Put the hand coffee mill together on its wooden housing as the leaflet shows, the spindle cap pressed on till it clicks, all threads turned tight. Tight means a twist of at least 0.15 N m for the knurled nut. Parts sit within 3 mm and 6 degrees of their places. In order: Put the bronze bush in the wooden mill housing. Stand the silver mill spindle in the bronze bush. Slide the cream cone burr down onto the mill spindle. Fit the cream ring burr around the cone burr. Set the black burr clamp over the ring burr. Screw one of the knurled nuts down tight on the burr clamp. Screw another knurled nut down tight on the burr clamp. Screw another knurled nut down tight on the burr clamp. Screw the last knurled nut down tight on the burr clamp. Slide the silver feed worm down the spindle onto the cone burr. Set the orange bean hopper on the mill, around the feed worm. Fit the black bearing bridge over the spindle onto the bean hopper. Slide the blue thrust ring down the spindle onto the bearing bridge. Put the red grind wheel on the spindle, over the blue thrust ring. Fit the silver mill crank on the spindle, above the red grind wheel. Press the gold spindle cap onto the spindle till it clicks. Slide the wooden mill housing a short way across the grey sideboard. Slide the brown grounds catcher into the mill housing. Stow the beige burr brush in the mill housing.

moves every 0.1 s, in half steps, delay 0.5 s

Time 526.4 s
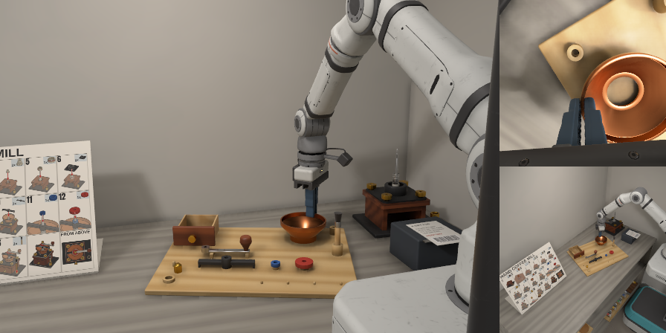C515 R537613539500600500452500412004e557492472

R514454502
R528442507
R542428513
R555416517
R561412522
R565416524
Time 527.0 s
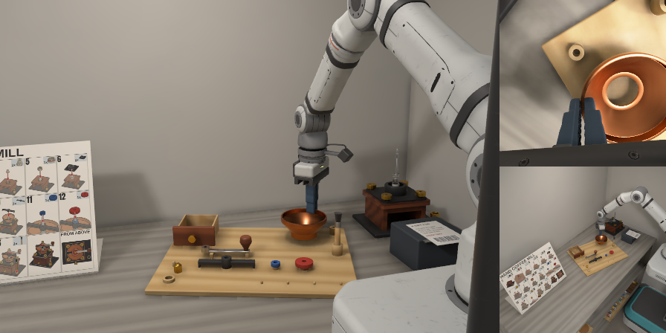C515 R539608539500600500452500412004e558489471

R569420529
R571422532
R573424535
R575428537
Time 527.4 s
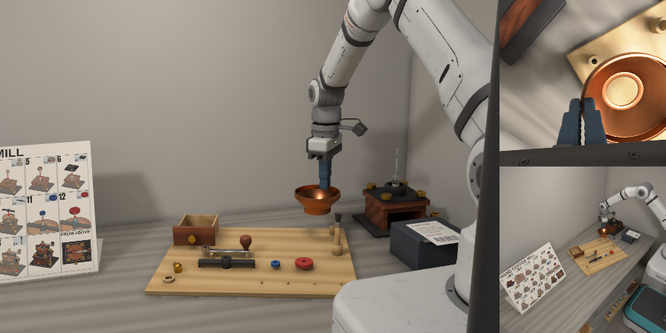C515 R548594542500600500452500412004e564483468

R576432536
R580438538500498500500
R586450539
R590466538
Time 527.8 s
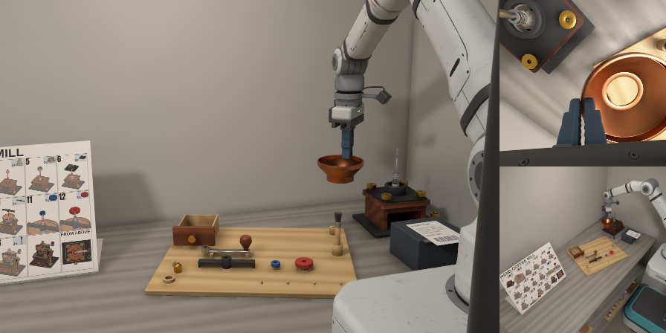C515 R564575549500600500452500412004e574477465

R587490533
R579510526
R554520515
R529520509
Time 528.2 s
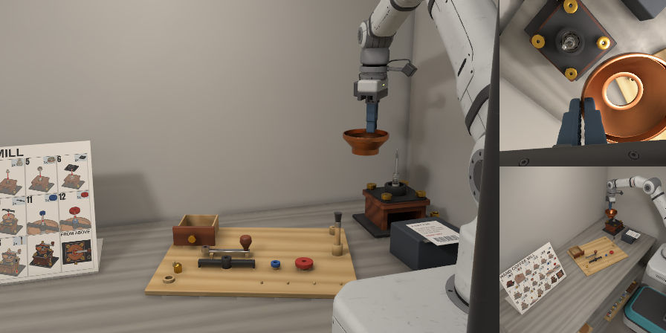C515 R579563556499600500453500412004e580478466

R510534503
R503554500
R502574499
R500578500
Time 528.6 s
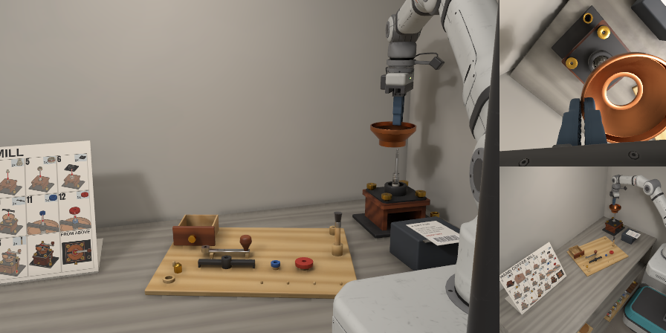C515 R597563563499600500453500412004e589485472

R499566498
R499546498
R499520498
hold
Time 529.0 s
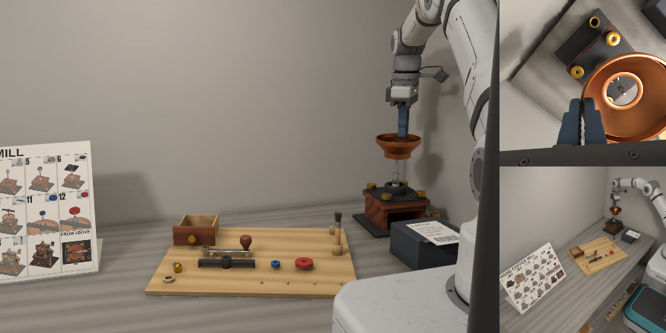C515 R599571563500600500453500412004e590488473

hold
R500498500
hold
R500504500
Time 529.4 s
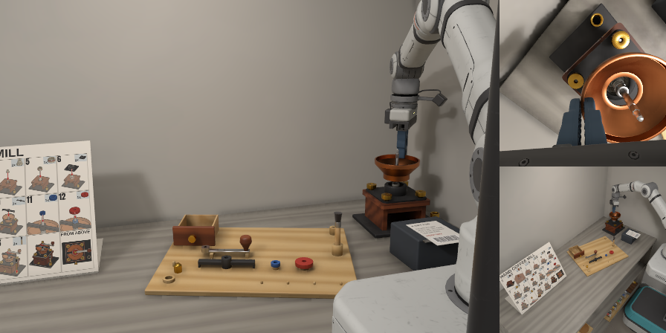C515 R599584563500600500453500412004e590492476

R500510500497500502500
R500514500
R500516500
R500516497
R500516497
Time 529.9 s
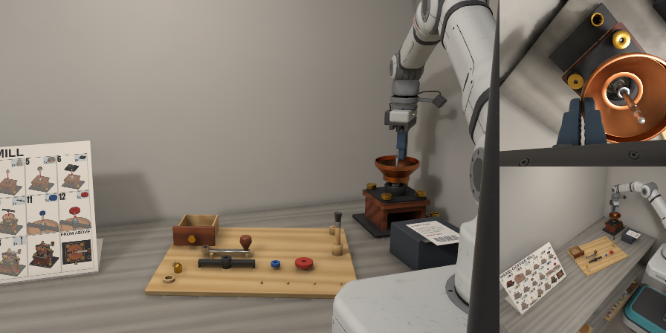C515 R599584563500600500453500412004e590493477

R500514500
R497510500
R497506500
hold
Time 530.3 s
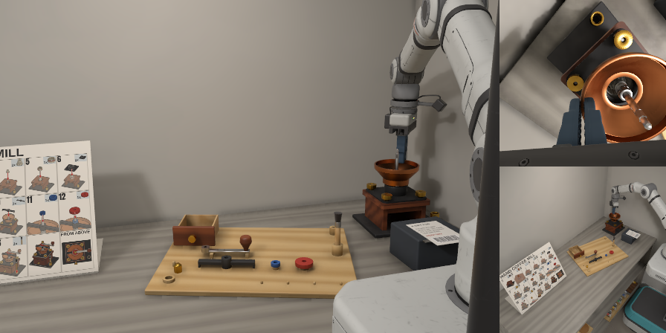C515 R599588564499600499453498412004e591495478

hold
R499504498500500500510
R499504498500500500509
hold
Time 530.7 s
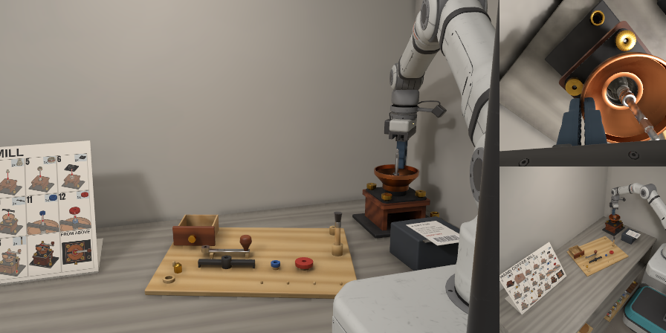C515 R599590564499600499453498412004e591496478

hold
R500492500
R500480500
R496470505
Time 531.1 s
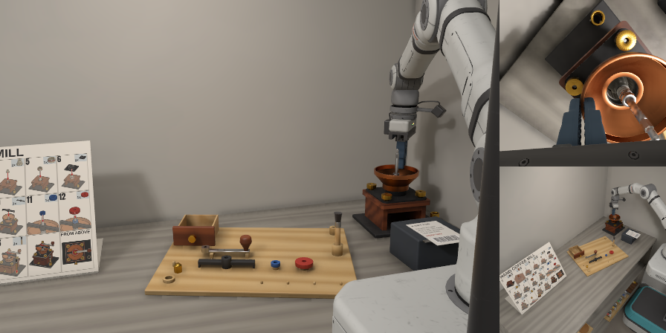C515 R598591563499600499453499412011e590496479

R492470513
R473474517500498500500
R447474512498496501500
R421476494500494500521
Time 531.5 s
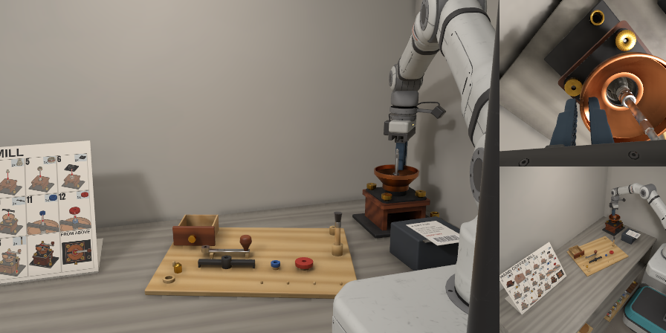C515 R598591563499600499453499412013e590496478

R409488471500492500500
R404502451500490500500
R407510442500490500500
R412514438500490500500
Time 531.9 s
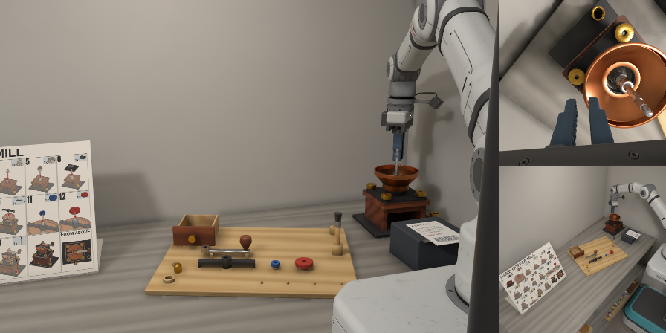C515 R596585566499600499453499412013e589496479

R414516434500492500500
R414518434500492500500
R414520434500490500500
R414520434500490500500
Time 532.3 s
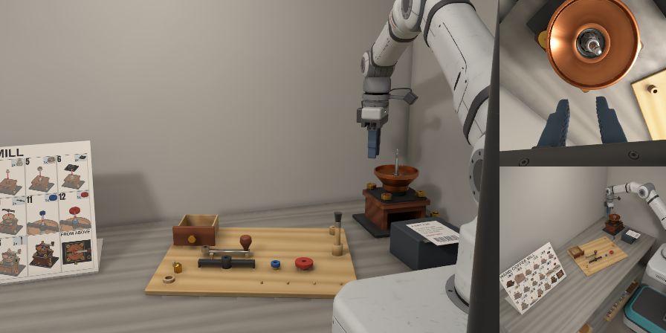C515 R578582561499600499458498409034e580490475

R416520433501492502500
R414520431501492502500
R414518431498490501500
R414518434498490501500
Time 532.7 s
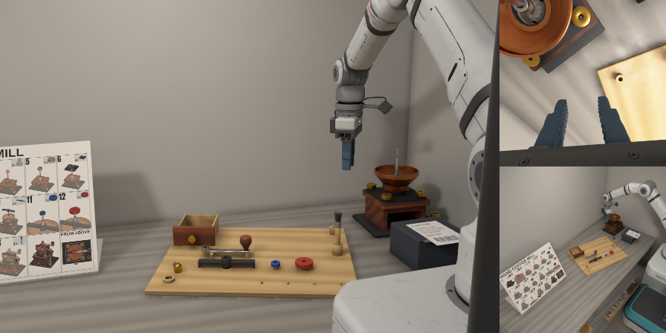C515 R559586548500600499464499407034e571481468

R414518434500492500500
R416520433500492500500
R414520431500490500500
R414520434500490500500
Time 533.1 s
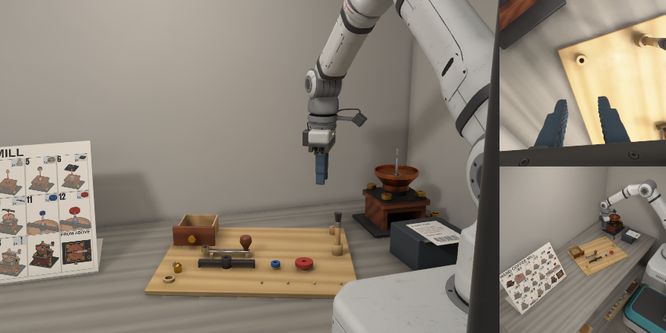C515 R538591532500600500472500404034e559476460

R414518434500492500500
R416520433498492501500
R416522433498492501500
R418528436500492500500
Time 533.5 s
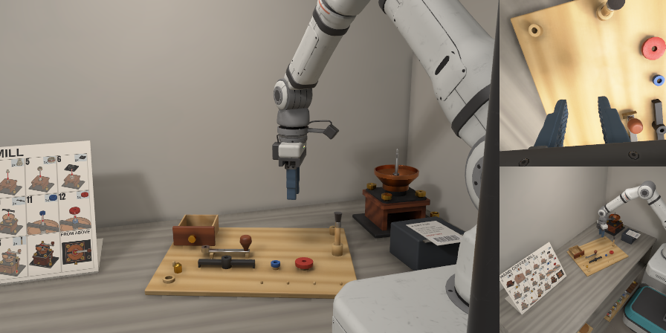C515 R522594520500600500477500403034e552475456

R424538442501492502500
R442544456501494502500
R468542474498496501500
R486528488
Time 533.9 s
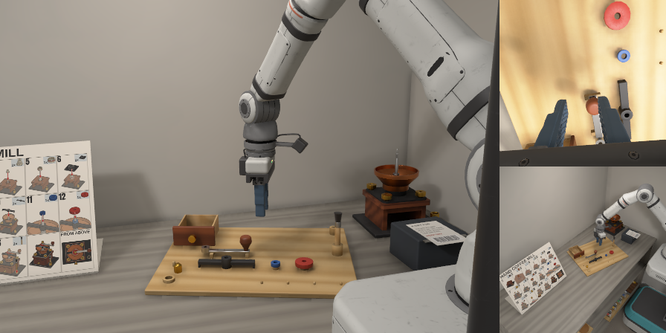C515 R504599506500600500484500401034e542475450

R495512496
hold
hold
hold
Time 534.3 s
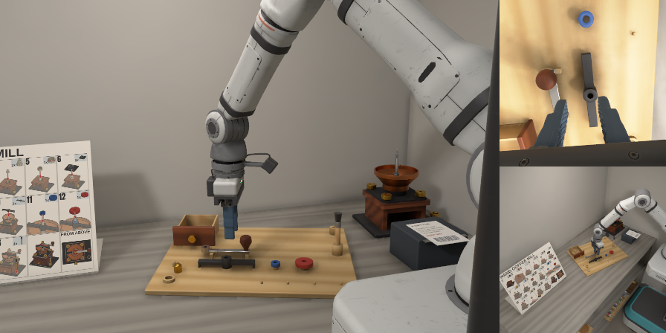C515 R489606494500600501489501401034e531479446

R501514502
R501528502
R500538500
R500538500
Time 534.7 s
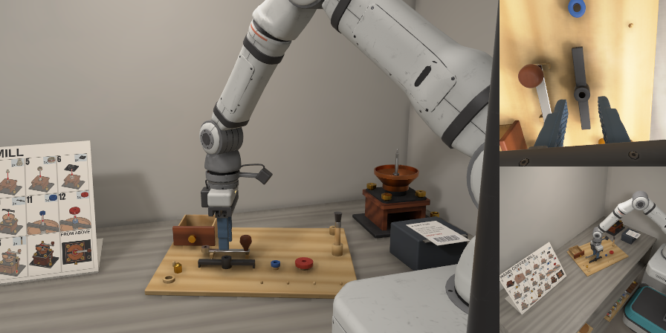C515 R487610492500600500490500401034e529482447

R500532500
R500522500
R500512500
hold
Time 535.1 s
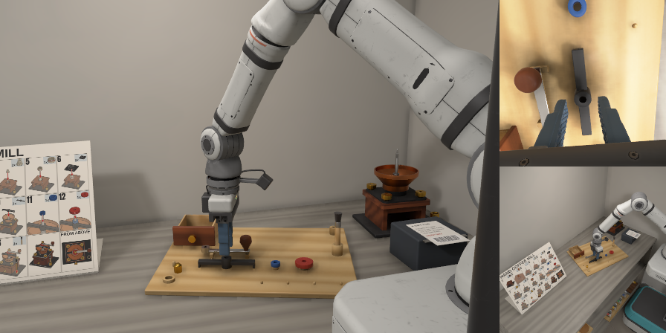C515 R487614493500600499490499401034e528483448

hold
R502498499500500500481
hold
hold
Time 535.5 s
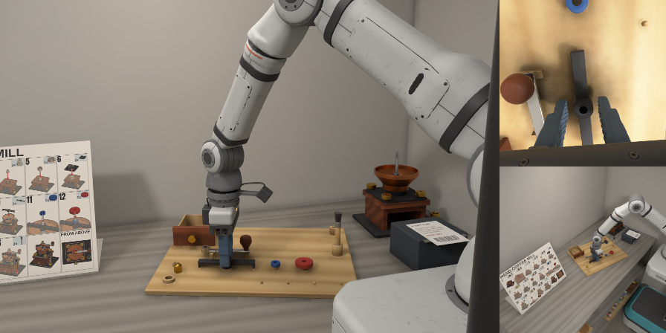C515 R487620492500600500490500401034e526488451

hold
hold
hold
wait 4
R500500500500500500491
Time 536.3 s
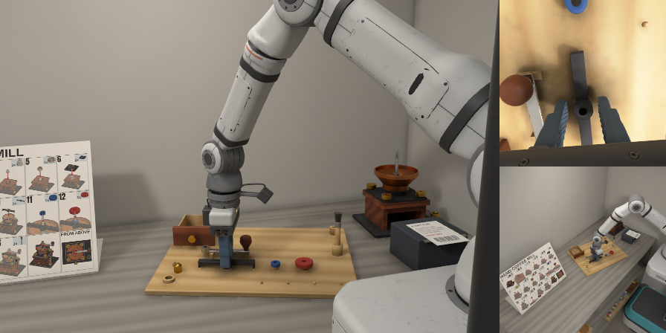C515 R487620492500600500490500401034e526488451

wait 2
R500478500
R505456504
R526434515502498499500
R551424529500496500500
R573428541500494500500
R584440547500494500500
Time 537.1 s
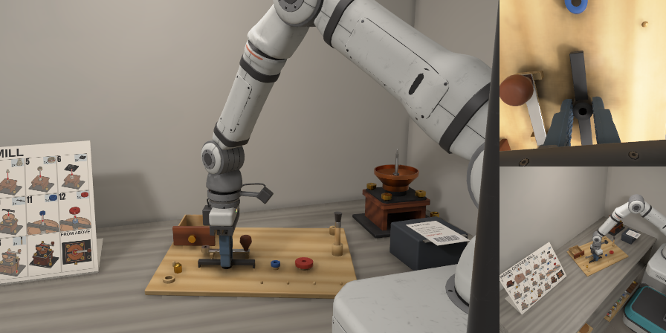C515 R487620492500600500490500401021e526488451

R590450551500494500500
R591456552500494500500
R594460553502494499500
R594460553500494497500
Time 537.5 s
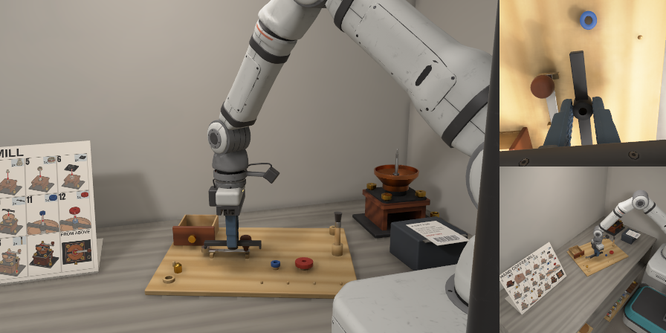C515 R492608496500600500491500400021e532480448

R594460553500494497500
R593460555500494500500
R592460554500494500500
R594458553500494500500
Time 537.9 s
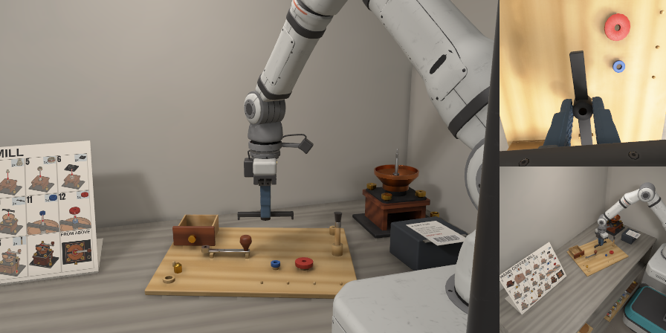C515 R511597506499600500496500400021e546472450

R594458553502494499500
R594460553502494499500
R594460553500492497500
R594460553499492498500
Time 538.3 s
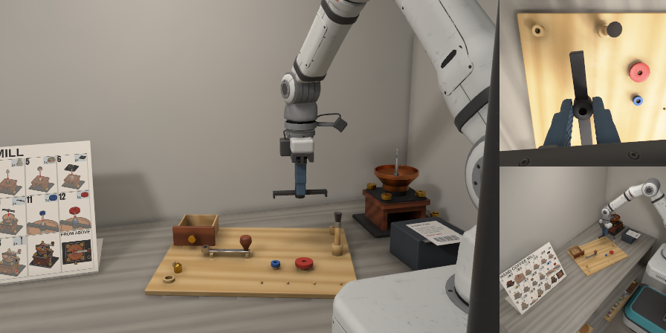C515 R531589517500600500500500400021e557469452

R594460553500494500500
R594460553500494500500
R592460551502494499500
R591464552502494499500
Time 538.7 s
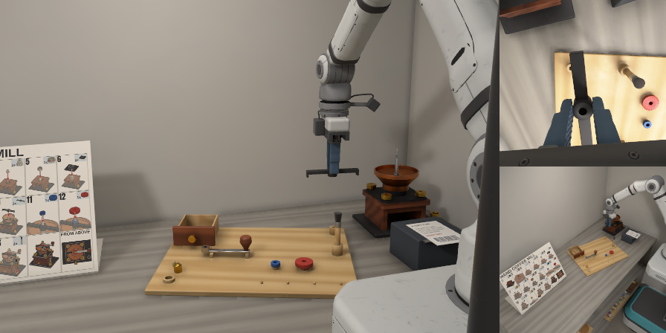C515 R551580528499600500505500400021e568468454

R590476551502494499500
R582492547500494500500
R554512530
R526524515
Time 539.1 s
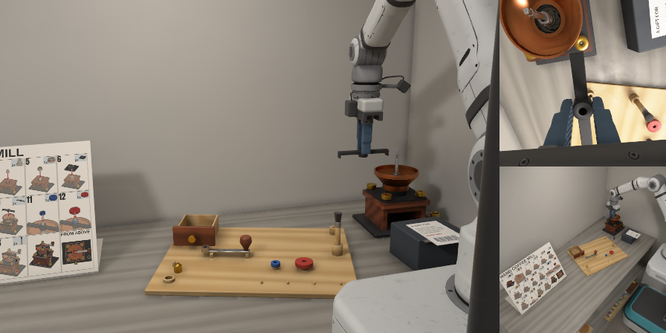C515 R571572539499600500510500401021e577470457

R506518505
hold
hold
hold
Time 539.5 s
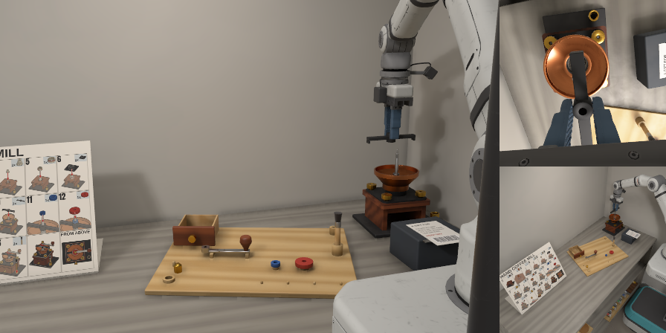C515 R589567550499600500515500401021e586475463

hold
hold
R500508500499500498500
R498520501
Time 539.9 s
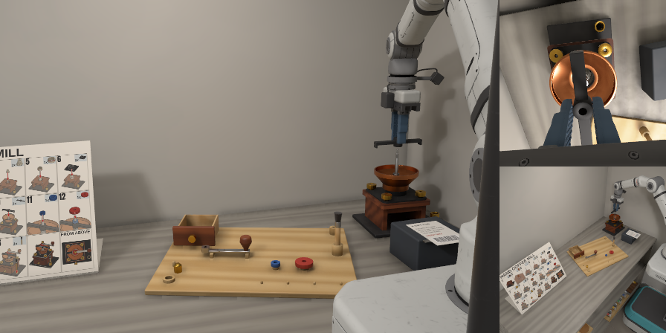C515 R593571552499600500515500401021e587477465

R498526501
R500526500
R500524500
R500528500
R500536500
R500542500
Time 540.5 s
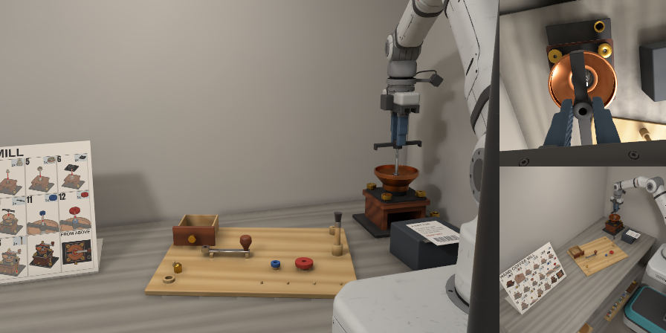C515 R593573552500600499515499401021e587478466

R500538500
R500528500
R502518499
R502512499
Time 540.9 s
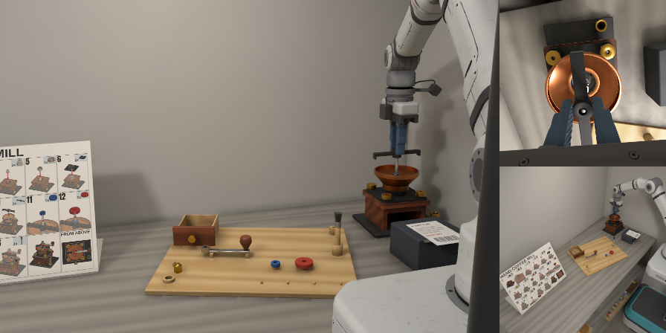C515 R592579552500600499515499401021e587480468

R500506500
hold
hold
R500506500500500500510
